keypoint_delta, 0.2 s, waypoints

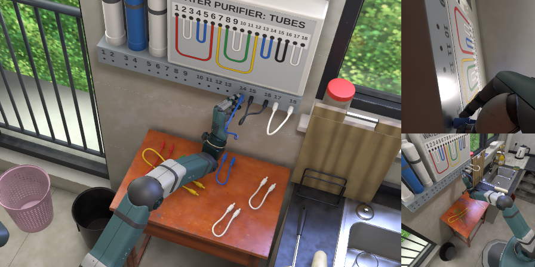R 177 1221 1139, 72 -33 61, -39 -92 -4, 1, tips 10 36 124, 16 57 127, 7 45 63. Base. Camera 1649, 3 78 63, 100 -4 0

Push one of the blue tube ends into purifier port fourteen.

R504503506499499500503507501t510535483i508462479m500500500 B500500500
